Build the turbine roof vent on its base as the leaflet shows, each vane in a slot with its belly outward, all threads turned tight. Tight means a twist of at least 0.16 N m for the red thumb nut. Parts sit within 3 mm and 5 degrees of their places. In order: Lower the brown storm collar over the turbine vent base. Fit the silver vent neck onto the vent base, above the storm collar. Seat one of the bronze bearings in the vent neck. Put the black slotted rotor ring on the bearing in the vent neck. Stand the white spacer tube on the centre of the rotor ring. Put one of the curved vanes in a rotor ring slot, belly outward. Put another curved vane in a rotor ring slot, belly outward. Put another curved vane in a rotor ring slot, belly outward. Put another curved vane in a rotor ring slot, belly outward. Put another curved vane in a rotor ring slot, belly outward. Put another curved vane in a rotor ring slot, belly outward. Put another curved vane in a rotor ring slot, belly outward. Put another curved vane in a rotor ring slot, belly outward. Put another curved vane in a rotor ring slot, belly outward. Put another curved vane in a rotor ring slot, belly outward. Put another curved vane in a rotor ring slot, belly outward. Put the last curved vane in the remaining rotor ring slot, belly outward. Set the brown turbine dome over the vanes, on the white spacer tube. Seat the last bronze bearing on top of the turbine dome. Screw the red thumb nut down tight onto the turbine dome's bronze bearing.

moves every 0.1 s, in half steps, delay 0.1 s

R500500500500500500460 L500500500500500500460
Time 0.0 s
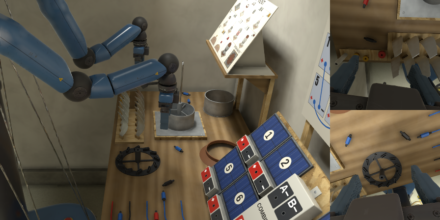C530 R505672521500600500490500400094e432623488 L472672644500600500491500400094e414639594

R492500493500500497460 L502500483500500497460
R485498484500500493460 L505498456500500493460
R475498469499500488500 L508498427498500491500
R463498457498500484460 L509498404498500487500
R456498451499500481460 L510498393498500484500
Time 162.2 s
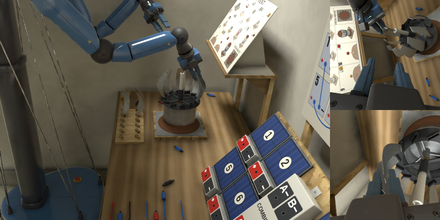C530 R539656596541588524414546478015e439619559 L502619642556559441450580533037e409633659

R447474445500486500500
R436498430501478502500
R422518431500474503500
R409526448498474501500
R399528475500476500500
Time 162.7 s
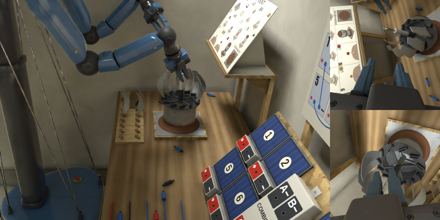C530 R520656580535588531420546462015e424630549 L502619642556559441450580533037e409633659

R394530501501478502500
R393532520500480503500
R395532530500482503500
R399532535498484501500
R400532539500486500500
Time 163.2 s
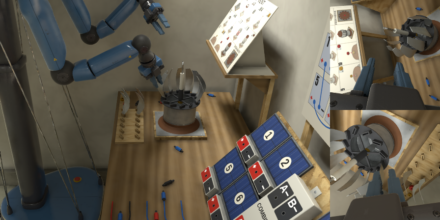C530 R491664585529589536427545448015e400638546 L502619642556559441450580533037e409633659

R402534545501488502500
R408534553501488502500
R414536559501490502500
R419538565501492502500
R424538569500492500500
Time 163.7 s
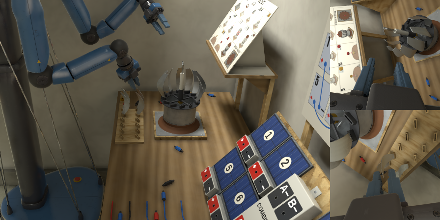C530 R466674600525589539432545441015e382639541 L502619642556559441450580533037e409633659

R427538569500494500500
R434542566501494502500
R452550560
R473554547501498502500
R492556536
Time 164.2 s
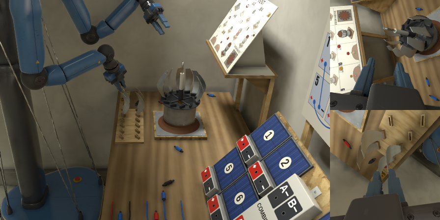C530 R451687617523589540435544438015e381639538 L502619642556559441450580533037e409633659

R503552528
R508546521
R507534512
R504514505
R500502500
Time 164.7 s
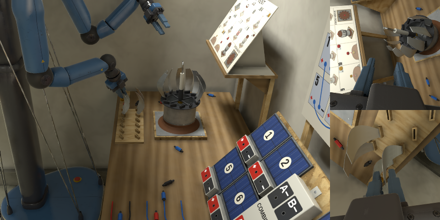C530 R453697622522589540435544438015e384639541 L502619642556559441450580533037e409633659

hold
hold
hold
R500500500500498500485
hold
hold
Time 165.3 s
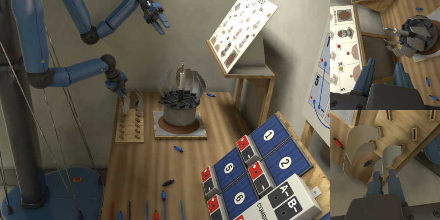C530 R452697621522589541435544438015e384639541 L502619642556559441450580533037e409633659

hold
hold
hold
R500496500
R500478500
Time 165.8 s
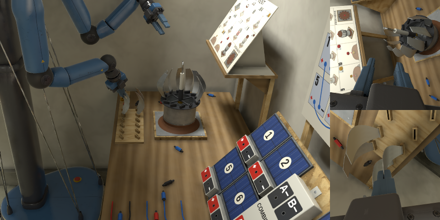C530 R453697622522589541435544438000e384639541 L502619642556559441450580533037e409633659

R500456497500502500500
R510434487500504500500
R521418477500506500500
R529412469500508500500
R537412460500512500500
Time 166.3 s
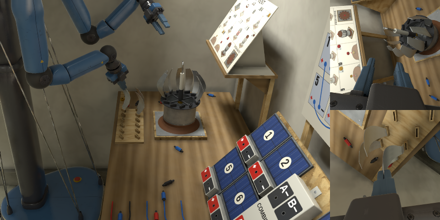C530 R455681618523589540433545440000e384639541 L502619642556559441450580533037e409633659

R547420450500516500500
R552432439499518498500
R558448430499520498500
R562460422500524500500
R564472418500526500500
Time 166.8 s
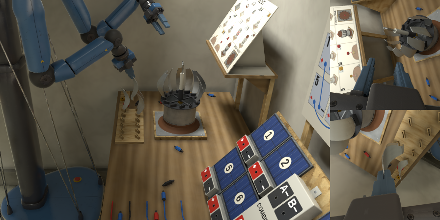C530 R469662602530588536425545452000e387639543 L502619642556559441450580533037e409633659

R564480415499526498500
R567486416499528498500
R571486418499530498500
R580486426499532498500
R587488436499534498500
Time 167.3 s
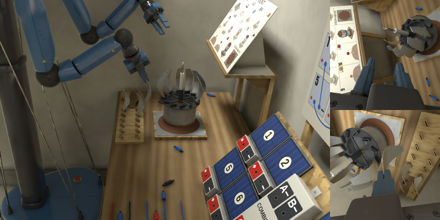C530 R487657579539588527415546473000e396638545 L502619642556559441450580533037e409633659

R598488455499538498500
R605490474500542497500
R606492496500542497500
R603494511499540498500
R596496526499538498500
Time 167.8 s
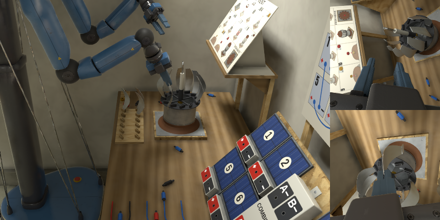C530 R514655571547588511412546506000e417633550 L502619642556559441450580533037e409633659

R586498538500532497500
R567500550500522497500
R547502557500514497500
R531504559
R520504555499502498500
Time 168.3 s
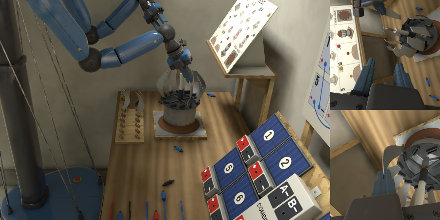C530 R533655583549587500416547525000e432624559 L502619642556559441450580533037e409633659

R510502537
R504500519
hold
hold
hold
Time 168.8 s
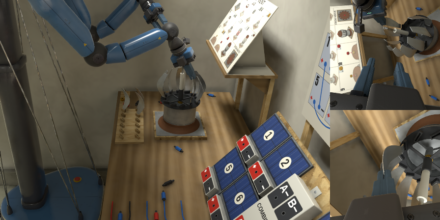C530 R535656590549587500416548525000e434623561 L502619642556559441450580533037e409633659

hold
R500506503
R498510504
R500510503
R500508500
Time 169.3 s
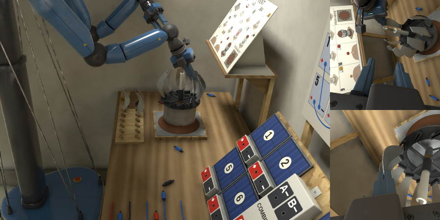C530 R535657590549587500416548525000e434623561 L502619642556559441450580533037e409633659

R500510500
R497514500
R498510501
hold
hold
